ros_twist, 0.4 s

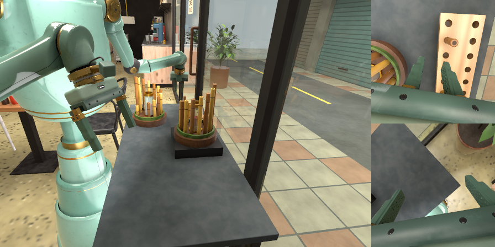R 416 -216 333, 40 0 -91, 0 -100 0, 110. L 199 651 176, -7 16 -98, 94 35 -1, 31. Base. Camera 721 -544 567, -33 84 -44, 93 38 3

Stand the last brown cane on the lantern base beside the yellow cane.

right_twist: {linear: {x: 0.000, y: 0.000, z: 0.000}, angular: {x: 0.00, y: 0.00, z: 0.00}}
right_gripper: {position: 0.110}
left_twist: {linear: {x: 0.042, y: 0.102, z: -0.066}, angular: {x: -0.02, y: 0.00, z: 0.03}}
left_gripper: {position: 0.031}
cmd_vel: {linear: {x: 0.000, y: 0.000}, angular: {z: 0.000}}
